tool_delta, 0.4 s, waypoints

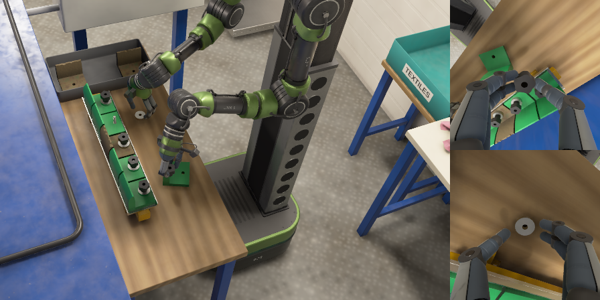R -137 1560 1372, 1 100 0, 85 -1 -53, 48, tips 0 -33 146, 12 32 146, -12 32 147. L -14 1421 1020, 0 100 0, -39 0 -92, 25, tips 0 22 145, 12 -19 146, -12 -20 146. Base. Camera 2438, 9 79 61, 99 -11 0

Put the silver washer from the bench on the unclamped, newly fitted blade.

R499500524500500500501t500500500i500501500m500501500 L500500500500500500485t500477491i500519493m500518493 B500500500
